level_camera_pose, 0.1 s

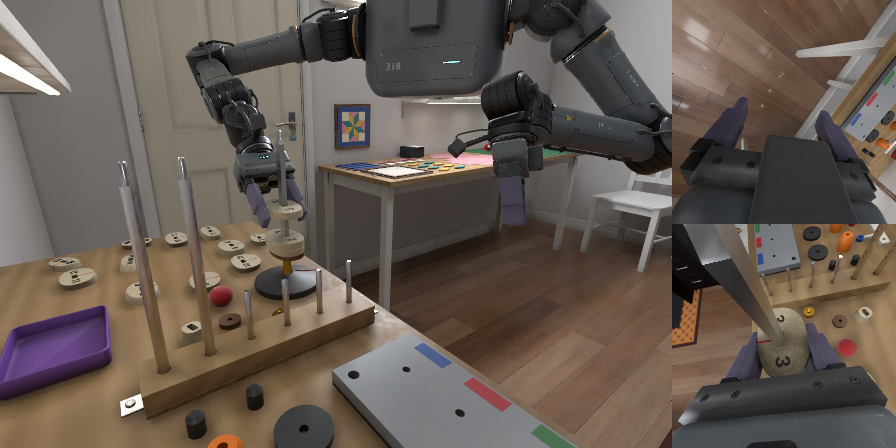R -93 165 565, 41 67 -62, -84 0 -55, 57. L 299 175 558, 2 93 -36, -51 -30 -81, 94. Base. Camera 297, 0 31 95, 100 2 0
R477541391541567438416500445057 L575544390502593464449470419094 B500500500

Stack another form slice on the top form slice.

R477545391540567438416500445052
